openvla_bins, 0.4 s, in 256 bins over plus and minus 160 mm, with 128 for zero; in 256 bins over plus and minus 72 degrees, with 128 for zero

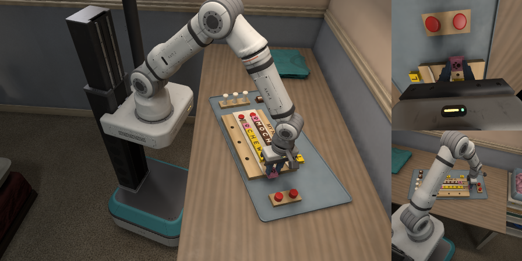R 280 144 931, -1 70 71, -97 16 -17, 27. Base. Camera 826, 1 -70 -71

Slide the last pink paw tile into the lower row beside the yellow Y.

123 120 149 128 129 129 39 128 128 128
